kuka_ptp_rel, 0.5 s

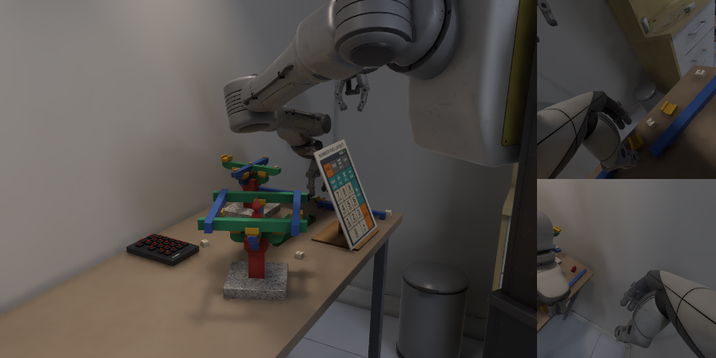R joints 53 44 -35 89 60 -71 10, 772 -239 1043, 0 0 -100, 86 51 0, 36, tips 14 25 134, 25 76 136, 7 76 136, -11 43 71. L joints 64 18 -76 67 77 -39 -13, 695 -81 820, 0 0 -100, -34 94 0, 47, tips 13 -19 134, 26 -82 135, 7 -82 135, -11 -44 71. Torso joints 791. Base. Camera -507 711 1288, 85 -44 -29, -46 -89 0

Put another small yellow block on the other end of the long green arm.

R: GRIP(35.9)
L: PTP_REL {A1 -0.81, A2 -1.93, A3 -1.44, A4 -4.11, A5 2.02, A6 2.30, A7 -3.20}
L: GRIP(30.0)
L: SET_thumb({thumb_x 1.9, thumb_y -8.9, thumb_z 0.0})
L: SET_index({index_x 0.0, index_y 7.9, index_z 0.0})
L: SET_middle({middle_x 0.0, middle_y 9.4, middle_z 0.0})
